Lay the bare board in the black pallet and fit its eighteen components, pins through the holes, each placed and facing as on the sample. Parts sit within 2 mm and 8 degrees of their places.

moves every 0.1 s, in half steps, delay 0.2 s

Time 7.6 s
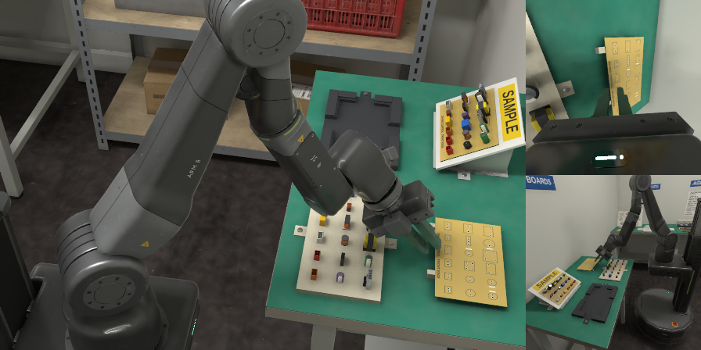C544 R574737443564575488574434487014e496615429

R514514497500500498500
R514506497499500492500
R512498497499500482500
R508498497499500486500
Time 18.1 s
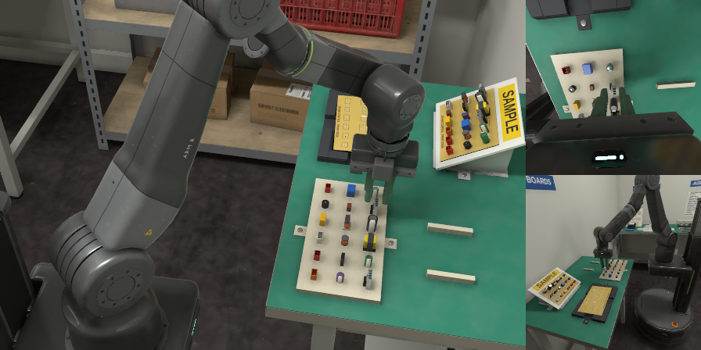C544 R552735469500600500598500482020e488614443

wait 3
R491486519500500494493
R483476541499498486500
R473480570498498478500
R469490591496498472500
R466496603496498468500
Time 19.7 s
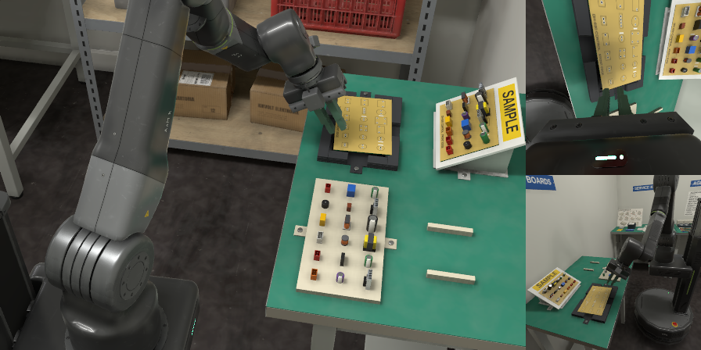C544 R538731516551586492585448489013e469619467

R500538554496500448500
R508530531499500462500
R517518511500498478500
R522508498
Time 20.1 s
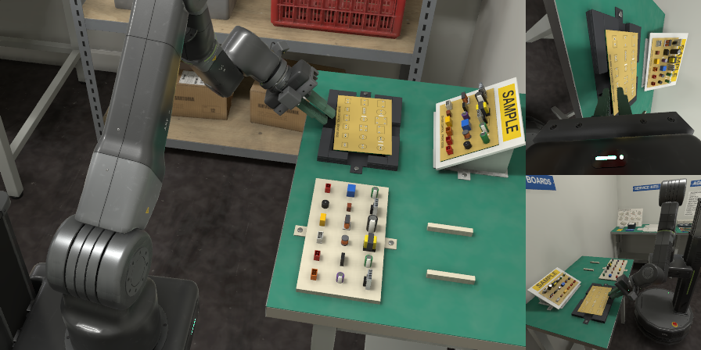C544 R536738531579560489559420493013e467633485

R522502496500500498500
R520500496
R516500497500500500487
R510498495
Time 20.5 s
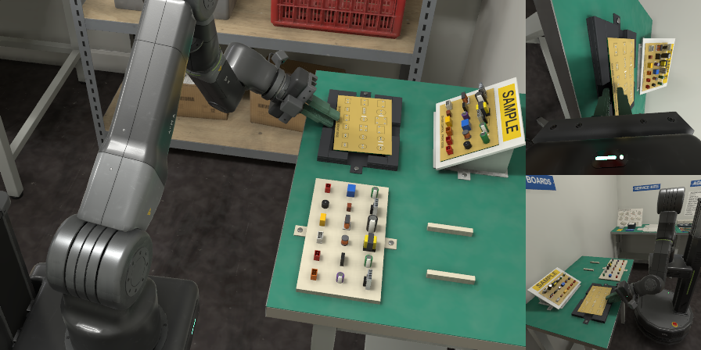C544 R540741533585552489551414493013e469639489

R504498498
hold
hold
hold
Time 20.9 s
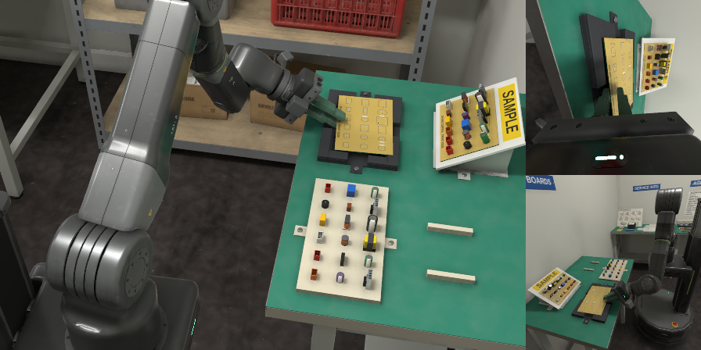C544 R542741533585552489551414493013e471639488

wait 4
R500500498
hold
hold
R500494498499500488500
R500488498496500472500
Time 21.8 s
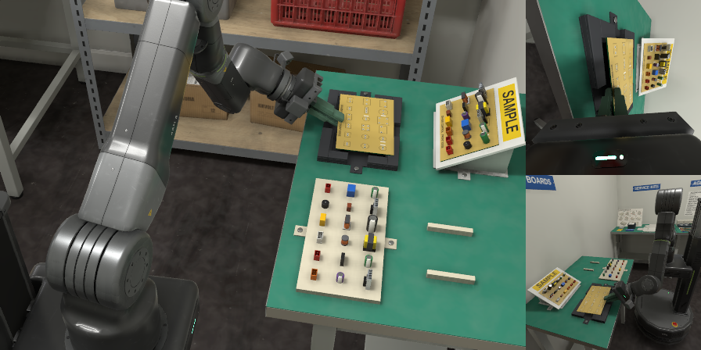C544 R542741533585551489551414493004e471639489

R498484498495500462500
R494484498495500458500
R494482498495500458500
R494484500495500460500
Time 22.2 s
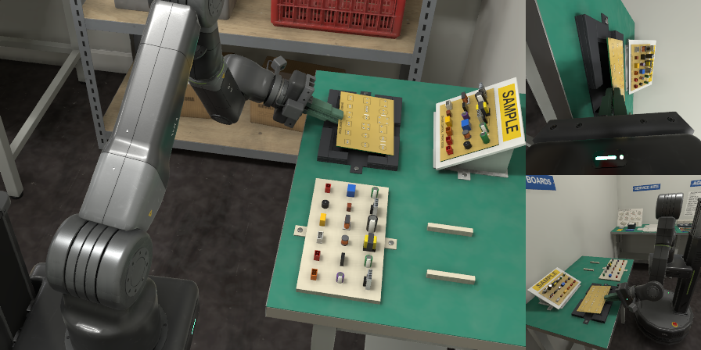C544 R542739533594532488532405496002e471643492

R496486498498500472500
R498490498499500484500
R500494498499500492500
R500498498
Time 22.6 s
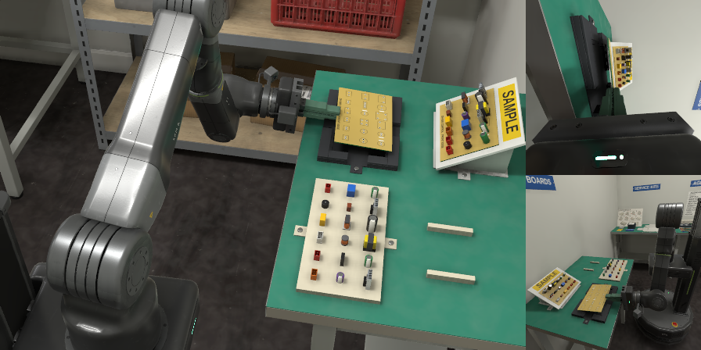C544 R541736533599509487508400499001e471652498

hold
hold
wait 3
R494504498498504500500
R488512497496510500500
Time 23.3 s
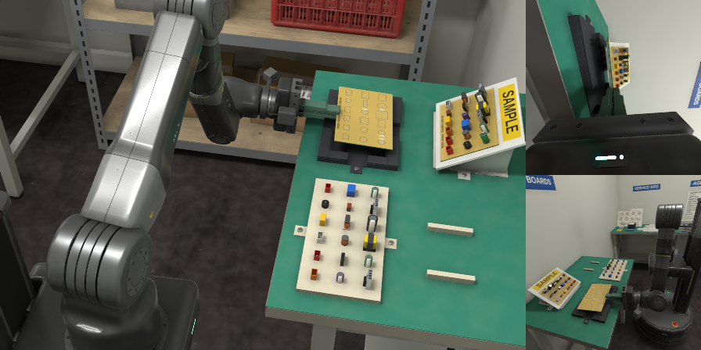C544 R541736533599506487506400499001e471653498

R490516497496508498500
R496514498
R500510498498500500500
R500506500
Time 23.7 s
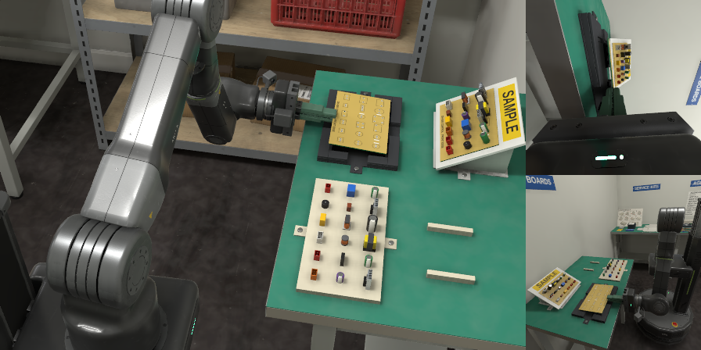C544 R539739533598506482506400501001e470656500

R500502502
R502500504
R502502502504500500500
R504506498506500502500
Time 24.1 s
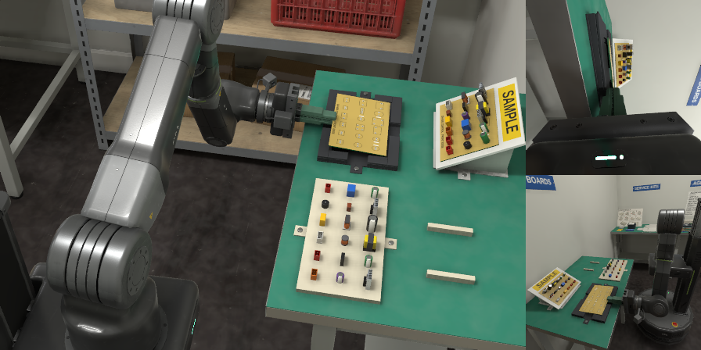C544 R539740533598506482506400502001e470657501

R506504496507500513500
R508502495506500528500
R504500496507500536500
R502502496507500540500
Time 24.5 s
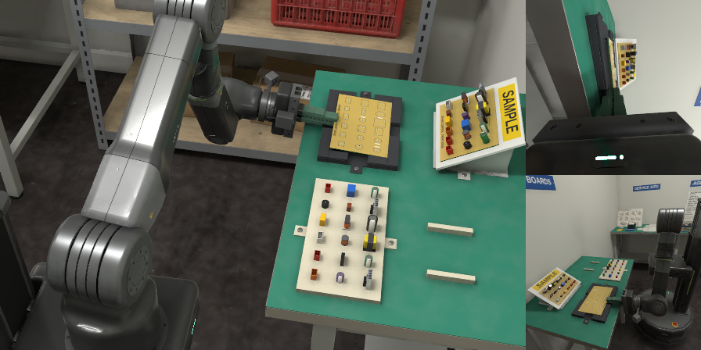C544 R540741533598513482513401498001e470656500

R502502496507500540500
R502500498507500536500
R502500498504500524500
hold
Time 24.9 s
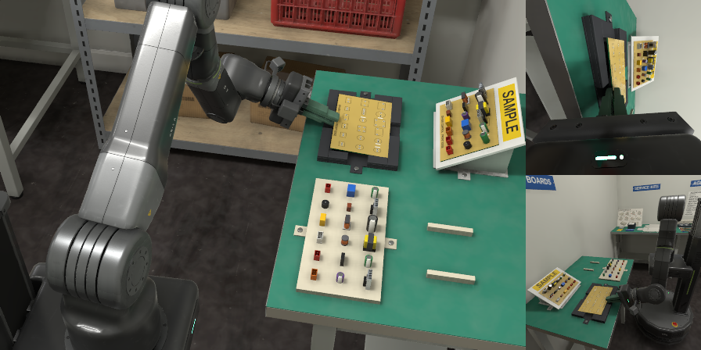C544 R540741533591539484539408493003e469645494

hold
R502502498500500500510
R502500498500500500509
hold
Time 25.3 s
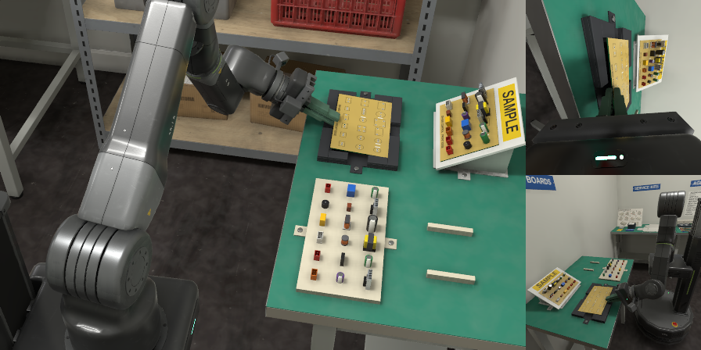C544 R540741533588546484545411492003e469642491

hold
hold
R502500498
hold
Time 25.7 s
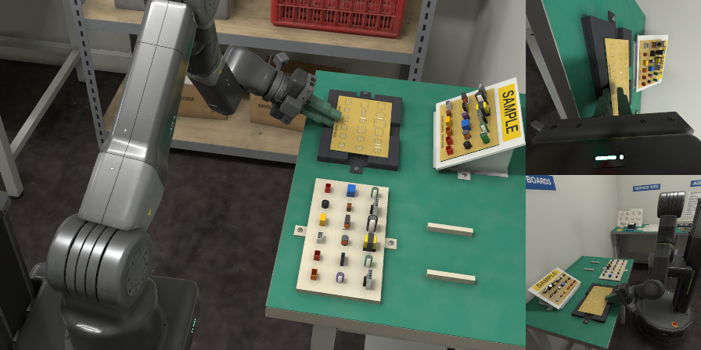C544 R540741533588545484545411492012e469642491

hold
hold
R490498501503500510500
R480498500504500520500
R479488494504500530500
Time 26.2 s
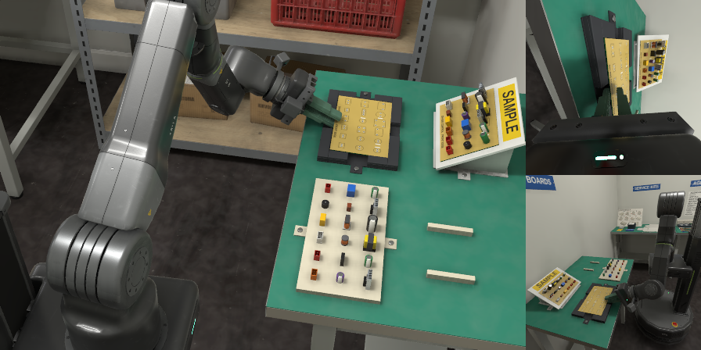C544 R540741533587546484546411492012e469642491

R489476483507500538500
R499464458508502552500
R505460433511500559500
R512468419510500553500
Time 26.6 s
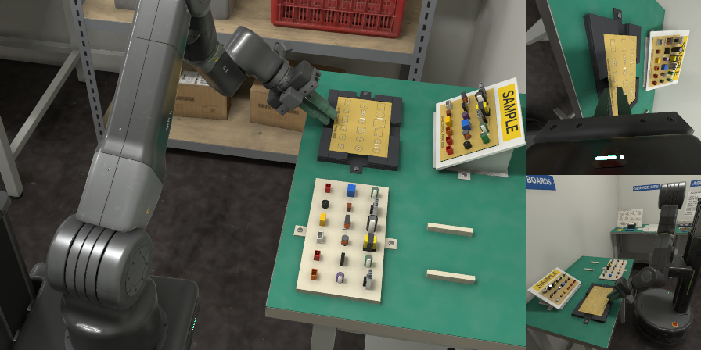C544 R537738531573567487565425488012e467634485

R519484408507500542500
R525496404505500534500
R526498400504500530500
R526498400504500530500
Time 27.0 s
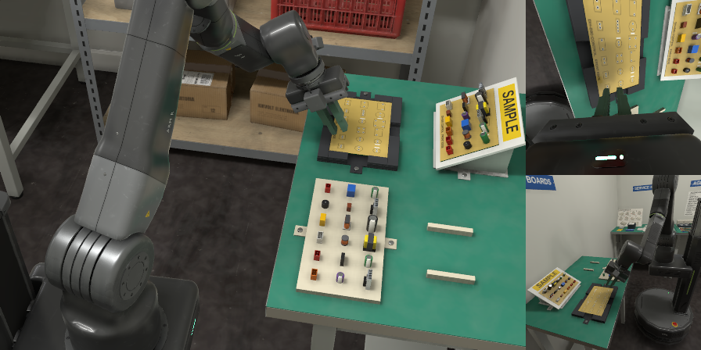C544 R540733513545589492587454484012e471620467

R526496402504500530500
R524496402504500530500
R524496402504500530508
R524496402504500530500
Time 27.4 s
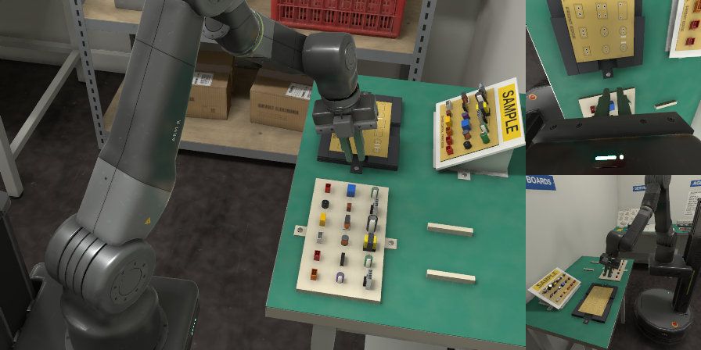C544 R545733495527596496595472483012e477614454

R523496410504500528500
R517506432502500520500
R509516459501500512500
R503514482500500506500
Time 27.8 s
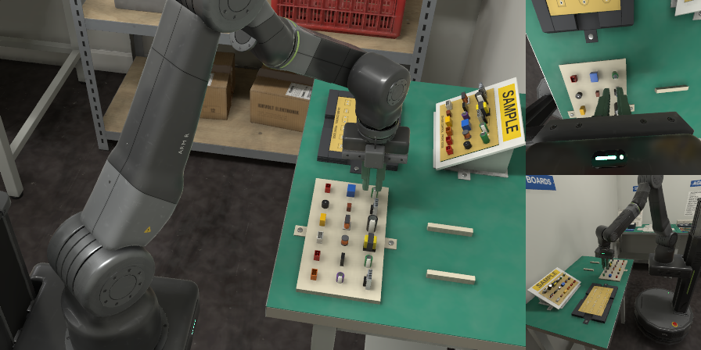C544 R551732472504600500598496482012e484613444

hold
hold
hold
hold
hold
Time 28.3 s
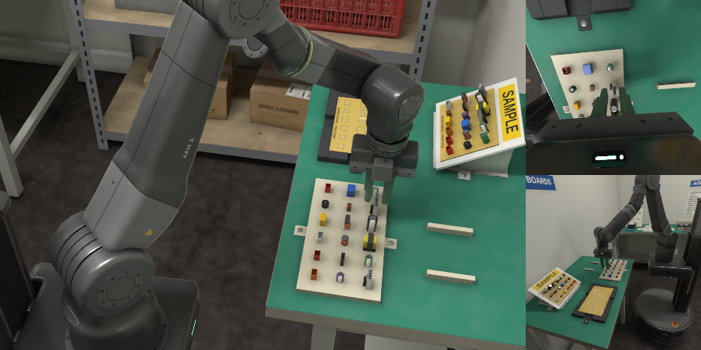C544 R552735469500600500598500482020e488614442

R498516498
R498532498
R498538498
R498532498
R498520498
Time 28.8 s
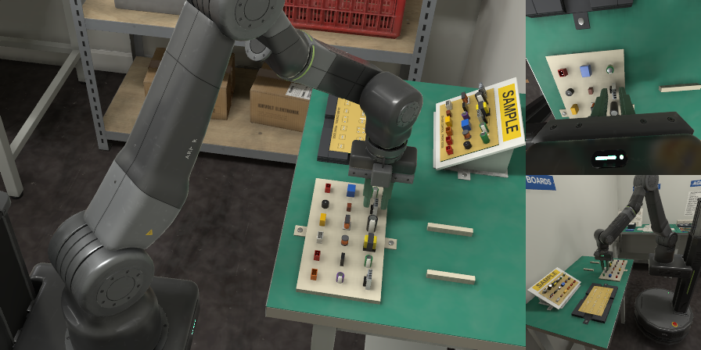C544 R552739469500600500598500482020e490615444

hold
hold
R498498498500500500488
hold
hold
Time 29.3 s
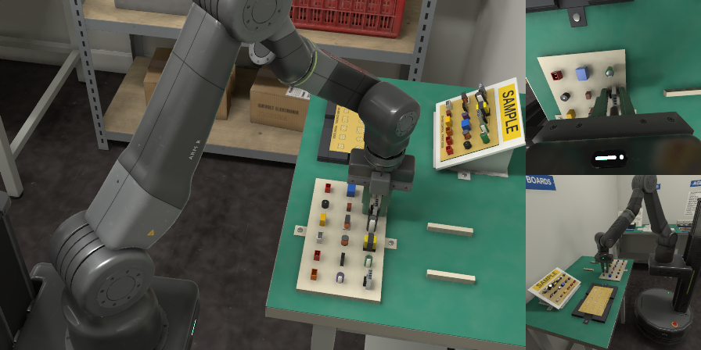C544 R552743469500600500598500482020e492617445

hold
hold
hold
R498498498500500500496
hold
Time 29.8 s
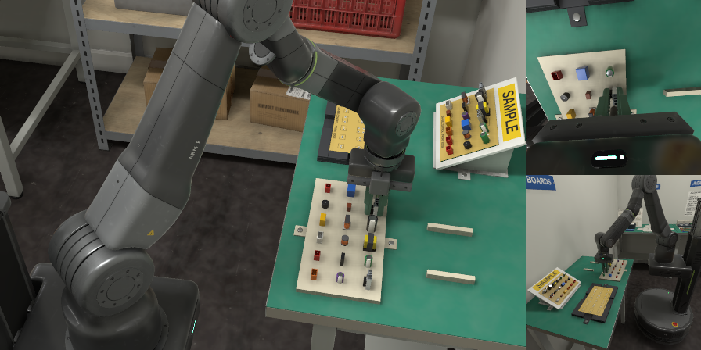C544 R552743469500600500598500482011e492617445

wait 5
R498472500
R498446506
R505440534
R509454567
R513474593
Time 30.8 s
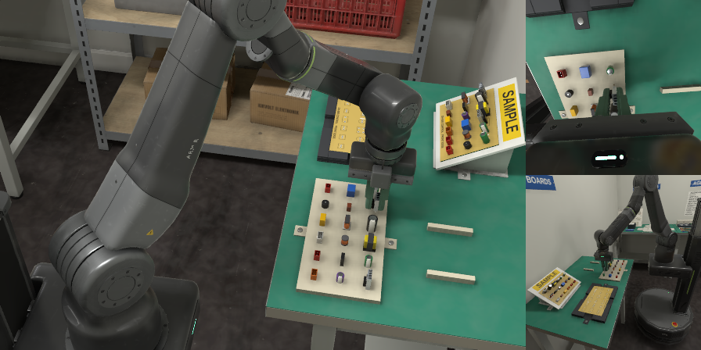C544 R552737470500600500598500482011e489615444

R516490601
R516498605
R516498605
R516498605
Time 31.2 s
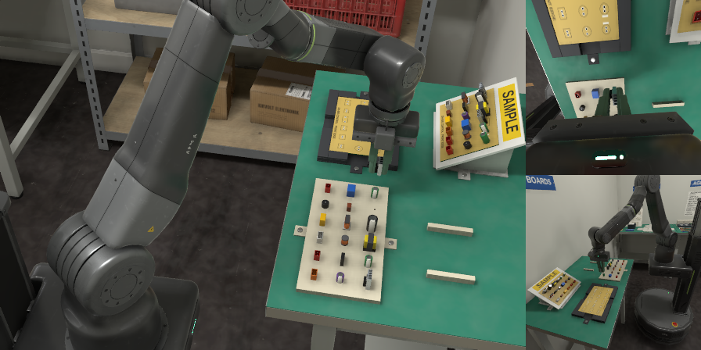C544 R555731487500600500598500482011e489618451

R516498603
R516498603
R516498605
R516498605
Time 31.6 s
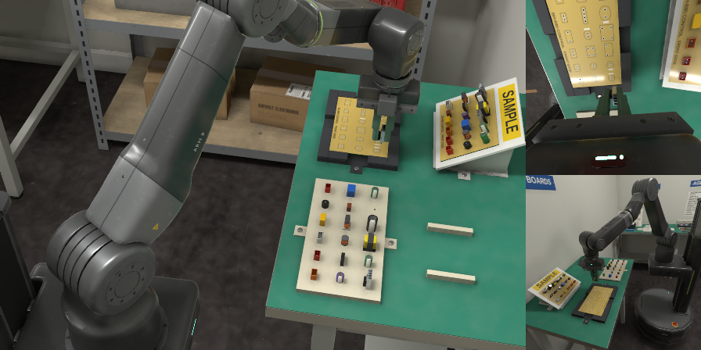C544 R559731510500600500598500482011e493628463

R516498603
R514500597
R513504587
R508518556
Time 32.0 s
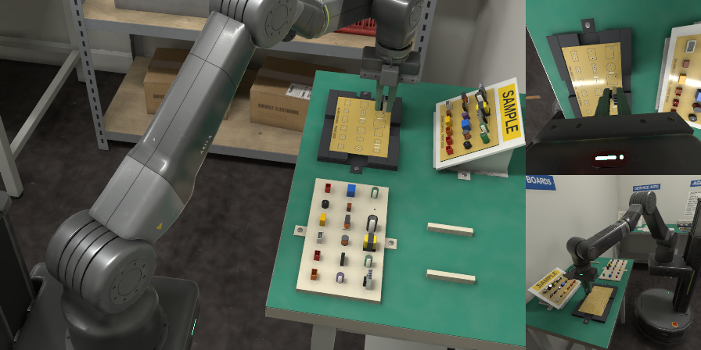C544 R563731533500600499598500482011e496642476

R504528526
R501520508
hold
hold
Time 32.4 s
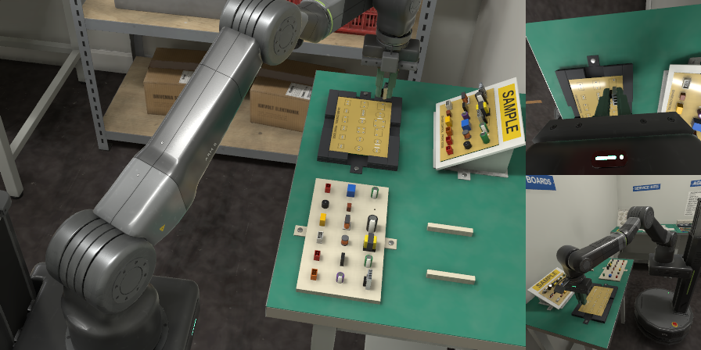C544 R565735546500600500598500482011e499655485

hold
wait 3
R498508498
R496518498
R496520498
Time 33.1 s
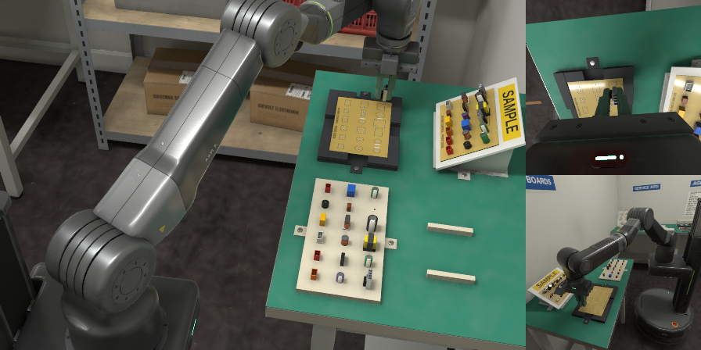C544 R565736546500600500598500482011e499655485

R498514498
R500510498
R498508498
R498506498
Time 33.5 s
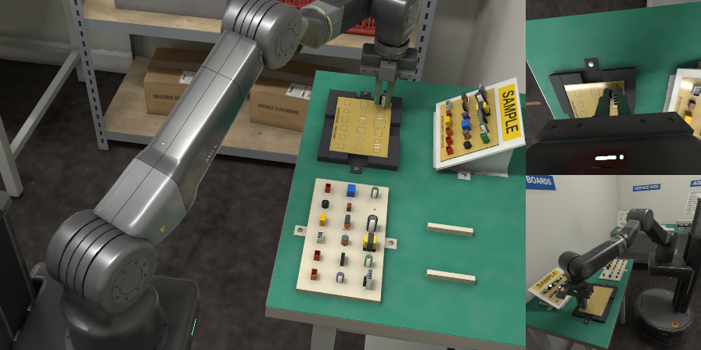C544 R565740546500600500598500482011e499656486

R498504498
hold
hold
hold
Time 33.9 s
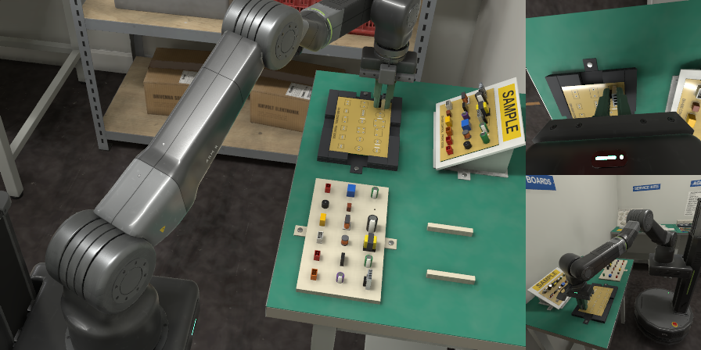C544 R565742546500600500598500482011e499657486

R498498498500500500510
R498498498500500500505
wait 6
R498472498
R498448494
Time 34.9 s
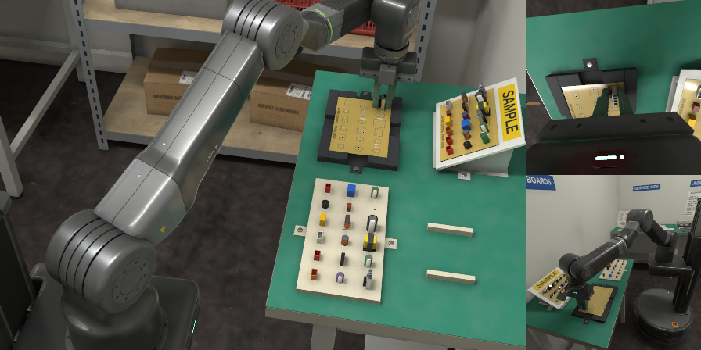C544 R565742546500600500598500482016e499657486

R489444467
R479460435
R473476414
R470490404
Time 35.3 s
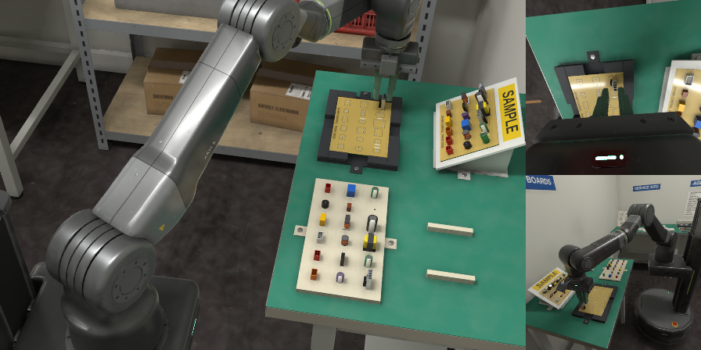C544 R564734544500600500598500482016e498651483

R468498398
R468498398
R468498398
R468498398
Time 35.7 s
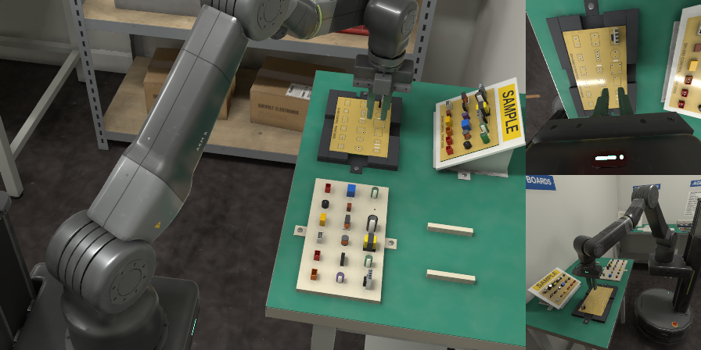C544 R557732522500600500598500482016e493634471

R468498398
R470498398
R468498400
R468498400
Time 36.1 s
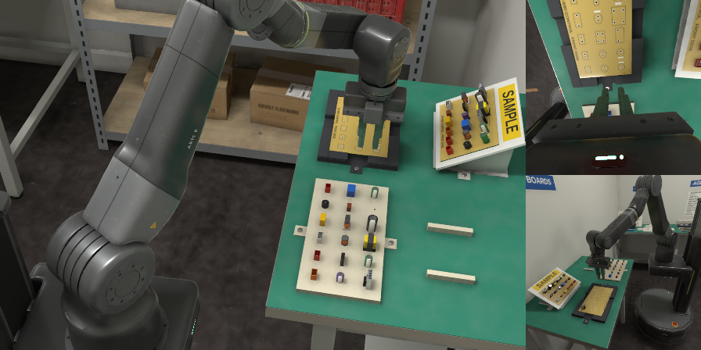C544 R552732503500600500598500482016e488622458

R468498398
R470498398
R470498400
R471500408
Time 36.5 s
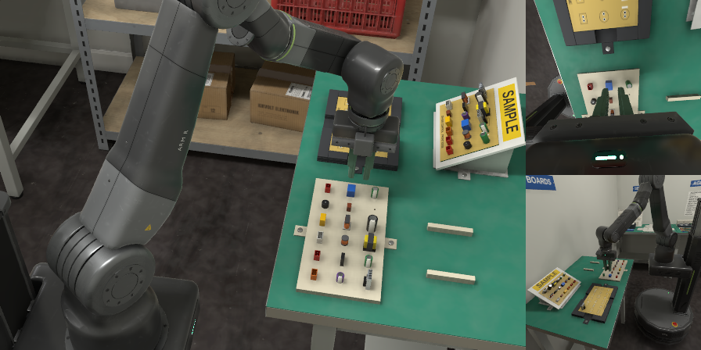C544 R545732481500600500598500482016e483613446

R479510431
R487518459
R495516482
R498506494
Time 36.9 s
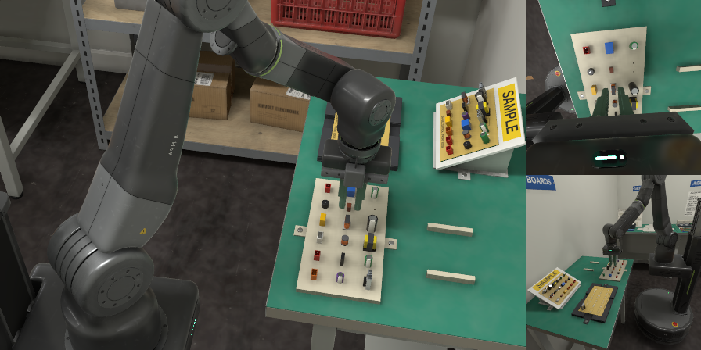C544 R539732463500600500598500482016e479608437

hold
hold
R500514500
R500530500
R500536498
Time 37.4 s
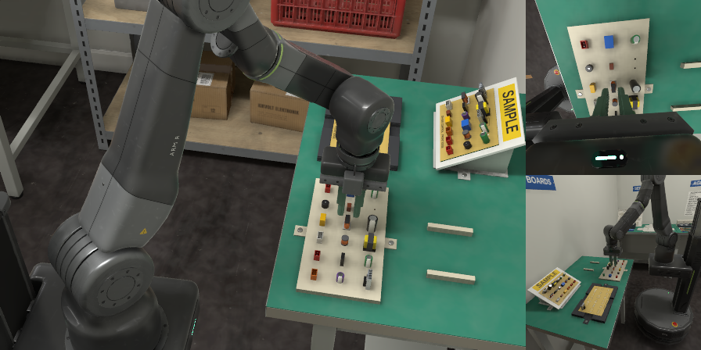C544 R539735461500600500598500482016e480608437

R498530498
R498518498
hold
hold
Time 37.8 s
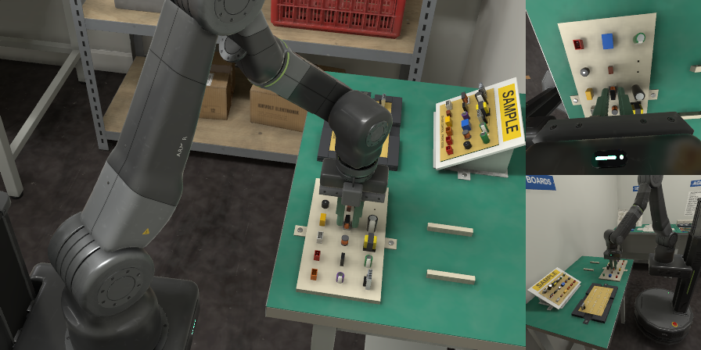C544 R539741461500600500598500482016e484611440

R498498498500500500491
hold
hold
hold
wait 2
